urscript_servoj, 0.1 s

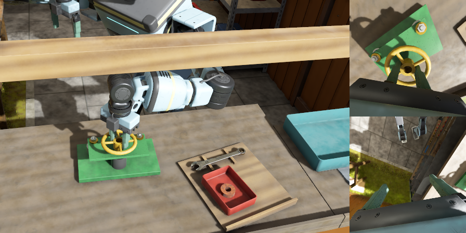R joints 124 28 -59 120 -65 115 -80, 348 -112 1124, 0 0 -100, 0 100 0, 110. L joints 118 56 -80 93 -89 100 -136, 537 353 991, 1 -1 -100, -12 99 -1, 36. Torso joints 402. Base. Camera 1189 995 1848, -64 -44 -63, -62 78 10
servoj([2.1707, 0.4864, -1.0304, 2.0923, -1.1360, 2.0134, -1.4038]) # right
rq_move(0) # right
servoj([2.0517, 0.9777, -1.3907, 1.6216, -1.5602, 1.7441, -2.3729]) # left
rq_move(172) # left
set_torso([0.402])
set_base([0.000, 0.000, 0.0000])

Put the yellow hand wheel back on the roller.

servoj([2.1706, 0.4868, -1.0302, 2.0932, -1.1356, 2.0132, -1.4032]) # right
servoj([2.0418, 0.9792, -1.3928, 1.6249, -1.5660, 1.7348, -2.3794]) # left
rq_move(255) # left
set_base([0.000, 0.000, -0.0005])
